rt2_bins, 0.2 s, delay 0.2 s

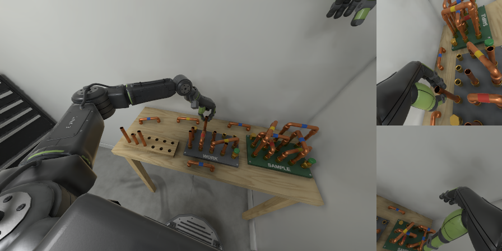R 551 -181 522, 0 0 -100, 100 -4 0, 96, tips 15 -12 123, 21 106 124, 4 106 125, -13 107 122, -28 104 102. L 556 85 119, 0 -5 -100, -57 82 -4, 8, tips 14 -35 124, 24 -56 126, 6 -59 125, -10 -43 56, -22 -42 51. Base. Camera 100 26 560, 64 22 -74, 32 -95 0

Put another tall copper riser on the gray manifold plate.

0 128 128 128 128 128 128 0 128 128 128 128 128 128 128 128 128 128 128 128 128 128 128 128 129 133 128 128 128 182 129 136 128 128 119 128 128 120 128 128 129 130 128 128 128 128 128 128
